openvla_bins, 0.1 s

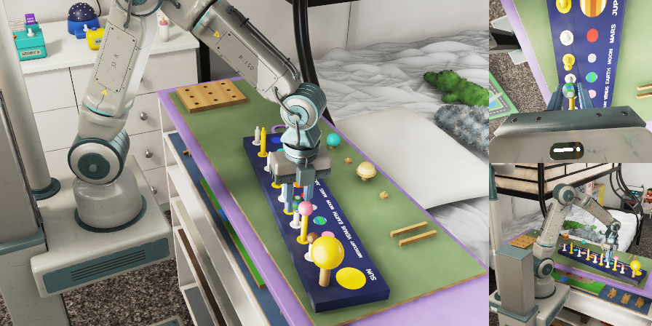R 108 83 1067, 1 83 56, 97 -13 18, 28. Base. Camera 754, -1 -83 -56

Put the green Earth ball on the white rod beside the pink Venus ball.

128 130 130 128 128 128 0 128 128 128
